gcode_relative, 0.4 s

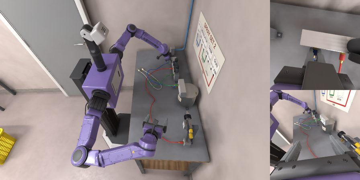R 437 -285 330, 16 89 -42, 99 -16 4, 94. L 528 519 59, 39 13 -91, 9 -99 -11, 14. Base. Camera 461 -666 1080, -19 60 -77, 98 15 -12

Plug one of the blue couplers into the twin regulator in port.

T2 G91 G1 X1.0 Y0.7 Z-0.1 A0.0 B0.2 C0.1 S28.0
M100 (base) -0.2 0.0 0.1
